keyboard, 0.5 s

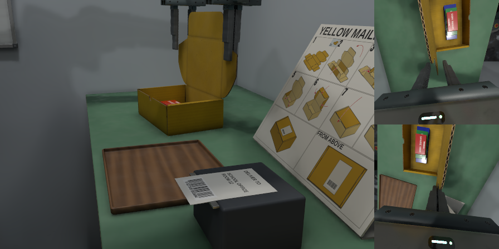R 104 99 918, -3 100 -2, 91 3 41, 2. L -14 95 1175, -3 100 -2, -91 -3 -42, 39. Base. Camera 290, 0 29 96, 100 1 0

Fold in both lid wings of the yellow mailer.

R> a13 f1 s3 k1 e23 x2 L> a1 f1 s1 q2 x39
